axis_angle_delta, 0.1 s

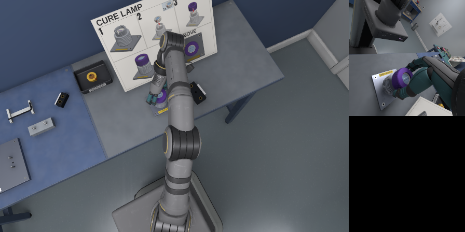R 458 -158 77, 0 0 -100, -46 89 0, 59, tips 13 4 105, 18 75 105, 3 75 106. Base. Camera 136 -56 904, 26 -13 -96, -47 -89 0

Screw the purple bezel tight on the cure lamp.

position: 0.0 0.0 0.0; rotation: -0.76 0.25 -0.59 0.3; gripper: 5.5; thumb: 0.0 0.4 0.0; index: -0.1 -0.4 0.0; middle: 0.0 -0.3 0.0
base: 0.0 0.0 0.0
